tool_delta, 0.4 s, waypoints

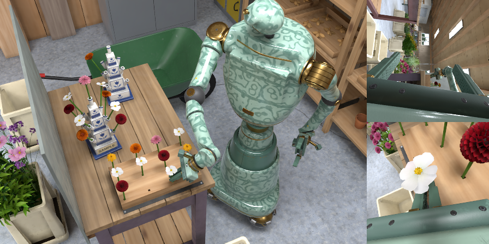R -84 1380 899, -74 67 -7, -14 -5 99, 6. L 524 1547 1125, -46 -17 -87, -1 -98 20, 110. Base. Camera 2330, -2 75 66, 100 3 0

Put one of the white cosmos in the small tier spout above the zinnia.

R504500497500500500501 L500500500 B500500500
